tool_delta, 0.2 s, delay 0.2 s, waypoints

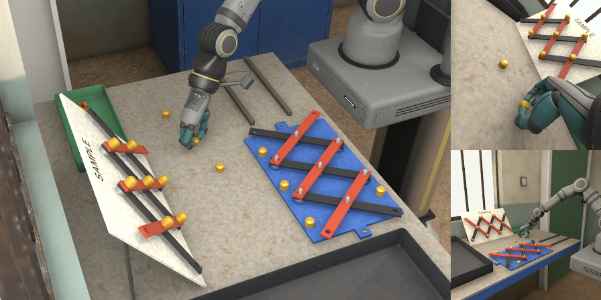R -49 828 955, 0 100 0, -53 0 -85, 6, tips 14 25 90, 15 51 91, 5 37 62. Base. Camera 830, 1 66 75, 100 -2 0

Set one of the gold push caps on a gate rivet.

R501499481500500500494t501510496i502490495m500500496 B501499500
